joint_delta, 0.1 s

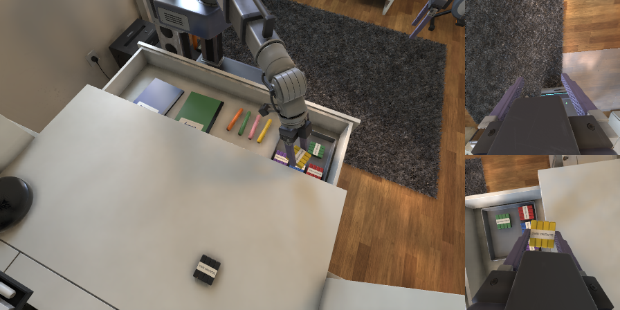R joints 46 84 69 13 -69 -34, 528 -601 165, 39 -10 -91, -25 -97 0, 51. L joints 1 155 187 0 -90 -1, 793 169 150, 0 0 -100, 0 -100 0, 80. Torso joints 542. Camera 463 -950 764, -16 40 -90, 91 42 2

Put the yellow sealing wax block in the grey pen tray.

R466480480511492468491
